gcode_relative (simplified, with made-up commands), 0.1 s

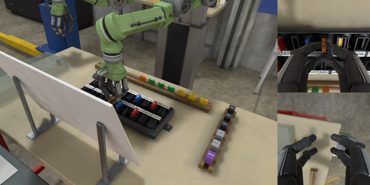R 412 -451 117, 0 0 -100, -99 -17 0, 32, tips 18 -24 146, 18 24 146, -18 24 146, -18 -24 146. L 644 69 60, 1 1 -100, -3 -100 -1, 1, tips 18 8 145, 18 -9 145, -18 -4 145, -18 4 145. Base. Camera 1112 459 530, -69 -42 -59, -54 84 4

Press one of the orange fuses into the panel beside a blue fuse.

T1 G91 G1 X0.4 Y0.0 Z-0.2 A0.0 B0.0 C0.0 S32.7
T2 G91 G1 X0.1 Y0.2 Z4.2 A0.0 B0.0 C0.0 S0.0
T2 M100 (thumb) -0.1 19.0 15.0
T2 M100 (index) 0.0 -25.0 23.9
T2 M100 (middle) 0.0 -23.0 23.0
T2 M100 (ring) 0.0 22.9 23.3
